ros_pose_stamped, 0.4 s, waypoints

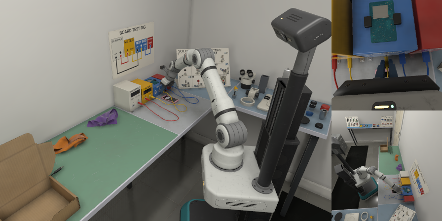R 430 -630 46, 38 -23 -90, -52 -86 0, 10. Base. Camera 299 905 800, 6 -86 -51, -100 -8 2
pose: {position: {x: 0.4301, y: -0.6297, z: 0.0458}, orientation: {x: 0.938, y: -0.262, z: 0.220, w: 0.061}}
gripper: {position: 0.0103}
base: {forward: 0.0000, left: 0.0000, turn_left: 0.000}

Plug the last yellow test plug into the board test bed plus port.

pose: {position: {x: 0.4414, y: -0.6361, z: 0.0449}, orientation: {x: 0.937, y: -0.262, z: 0.221, w: 0.062}}
gripper: {position: 0.0001}
